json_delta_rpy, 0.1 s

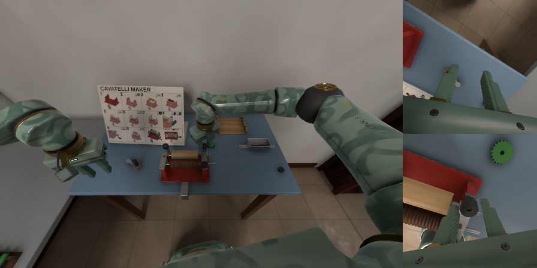R 489 -97 124, 0 0 -100, 39 -92 0, 34. L 397 260 198, 1 -1 -100, -14 99 -1, 36. Base. Camera 145 -15 590, 66 -13 -74, -19 -98 0

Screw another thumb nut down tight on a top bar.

{"right": {"position": {"x": -0.1, "y": 0.1, "z": 0.0}, "rotation": {"roll": -0.3, "pitch": -0.4, "yaw": 11.9}}}
